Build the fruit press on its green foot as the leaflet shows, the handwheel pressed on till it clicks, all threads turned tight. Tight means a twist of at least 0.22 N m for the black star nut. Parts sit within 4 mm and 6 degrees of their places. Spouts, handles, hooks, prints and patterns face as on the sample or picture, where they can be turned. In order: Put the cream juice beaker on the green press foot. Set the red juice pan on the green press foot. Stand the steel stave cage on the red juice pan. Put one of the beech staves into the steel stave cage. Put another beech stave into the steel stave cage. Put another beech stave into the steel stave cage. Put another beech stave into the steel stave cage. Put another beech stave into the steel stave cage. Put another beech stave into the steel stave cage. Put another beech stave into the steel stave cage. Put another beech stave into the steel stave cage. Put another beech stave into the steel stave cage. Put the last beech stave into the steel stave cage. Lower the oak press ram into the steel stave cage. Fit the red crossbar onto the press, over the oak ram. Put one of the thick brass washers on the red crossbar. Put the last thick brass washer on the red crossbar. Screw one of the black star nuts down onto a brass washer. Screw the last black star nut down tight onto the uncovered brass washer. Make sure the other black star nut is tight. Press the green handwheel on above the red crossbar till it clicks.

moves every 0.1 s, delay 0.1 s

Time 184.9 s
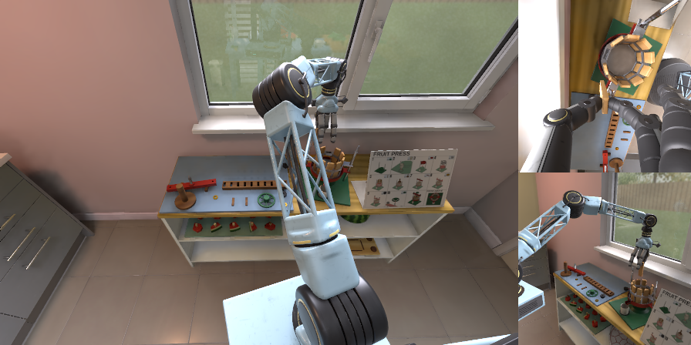C546 R577649469500600495508495400004t500486675i530598676m500513677r470594676e514562376

R534499500500516499500e517511510
R530500500500513500500e516511509
R524503500500510500500
R519506499500508500500
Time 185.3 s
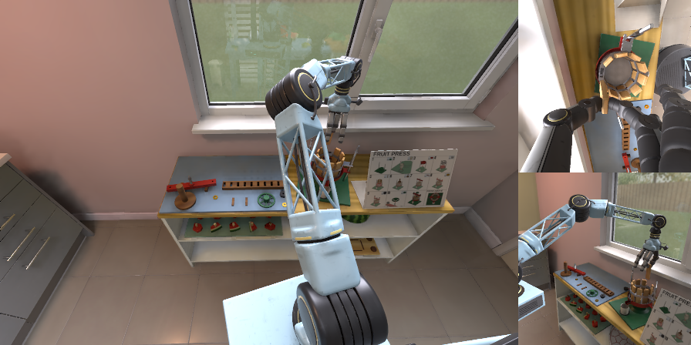C546 R591649469499600495485495401004t500486675i530598676m500513677r470594676e522566380

R512513499500505500500
R506521500500503500500
R502522500
R501517500
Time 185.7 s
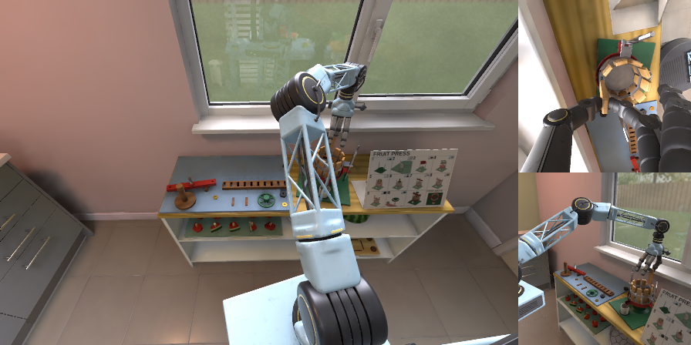C546 R596656469498600495478494403004t500486675i530598676m500513677r470594676e526570383

R501509499
R500503500
hold
R500500500
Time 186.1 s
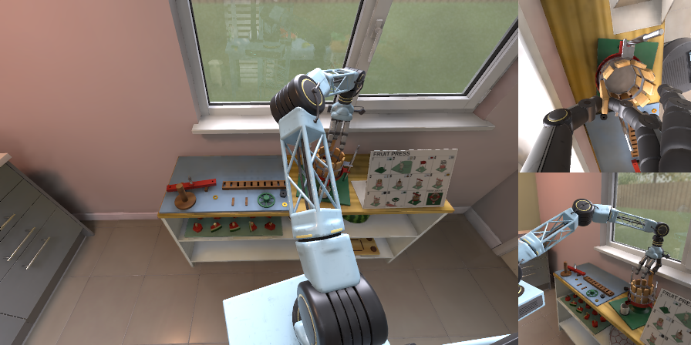C546 R596660469498600495478494403004t500486675i530598676m500513677r470594676e526572384

hold
R500501500499500500500
R499504501497500500500
R500508501497499500500
R500511500498499500500
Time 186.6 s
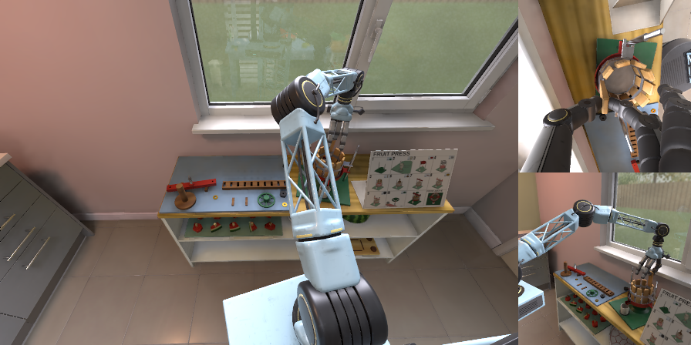C546 R596661469499600492479492403004t500486675i530598676m500513677r470594676e526573384

R500514499499500500500
R500519500
R500523500
R500525500
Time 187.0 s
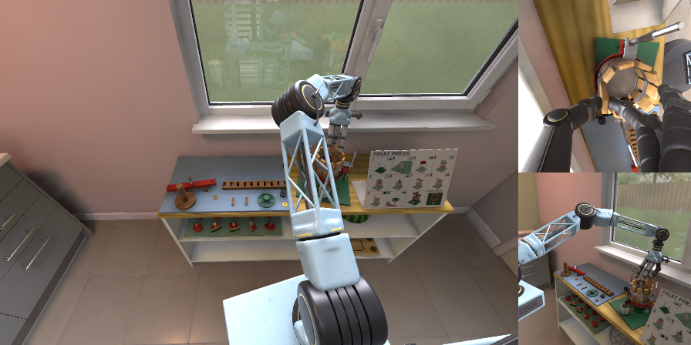C546 R596668469498600491479490403004t500486675i530598676m500513677r470594676e527577386

R500522500
R500517500e498510504
R500512500
R499510499
